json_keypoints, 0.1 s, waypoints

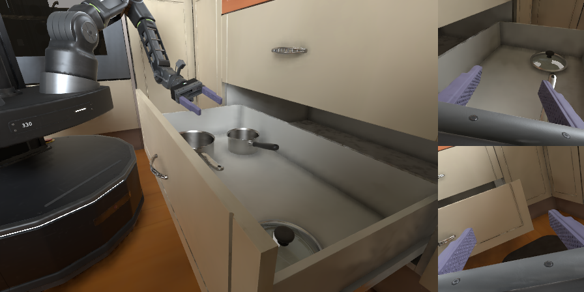R 313 -440 242, 85 52 -7, 51 -86 -8, 110. L 461 311 221, 87 -38 -31, -46 -86 -22, 87. Camera 749 -384 400, -31 86 -40, 94 34 -1
{"right": {"points": [210.9, -501.9, 250.4, 280.0, -384.2, 247.2, 346.5, -495.5, 236.7]}, "left": {"points": [356.4, 357.3, 257.9, 436.7, 265.3, 209.4, 485.3, 357.4, 232.7]}}

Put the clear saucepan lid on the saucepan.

{"right": {"points": [210.9, -501.8, 250.5, 280.0, -384.2, 247.4, 346.5, -495.4, 237.0]}, "left": {"points": [391.2, 320.9, 252.2, 468.4, 230.5, 197.7, 517.1, 319.9, 217.2]}}
